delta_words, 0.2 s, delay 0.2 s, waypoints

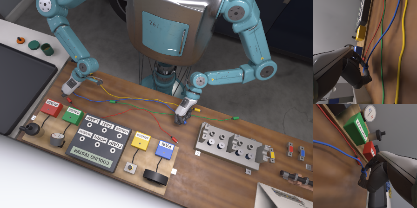R -403 897 457, -39 88 29, -65 -4 -76, 4, tips 18 33 106, 18 59 108, 6 45 63. L 170 902 295, 23 86 -46, 76 14 63, 3, tips 18 -33 106, 18 -59 108, 6 -44 63. Base. Camera 927, 4 92 40, 100 -4 0

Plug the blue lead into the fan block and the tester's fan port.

R right 18 up 18 near 14 tipnear 6 cw 1 tipright 6 close 4t500505498i502493496m500500501 L left 3 up 19 near 7 tipaway 3 ccw 4 tipleft 8 close 3t501489495i502511494m500500500 B500500500
